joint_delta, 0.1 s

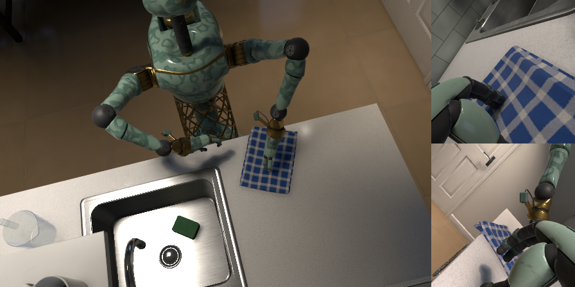R joints 124 31 37 116 26 -25 -118, 316 -1 975, -3 34 -94, -8 93 35, 39, tips 12 13 104, 18 65 105, 4 65 105. L joints 140 39 7 124 19 13 -75, 395 195 924, 1 0 -100, -90 43 -1, 76, tips 13 5 104, 18 -83 106, 3 -84 105. Torso joints 706. Camera 874 36 2182, -42 -1 -91, 21 97 -11

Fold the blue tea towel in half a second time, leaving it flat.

R499500500500500501500501t500500500i500500500m500500500 L500513518549556604518499t501499500i500500499m500501500
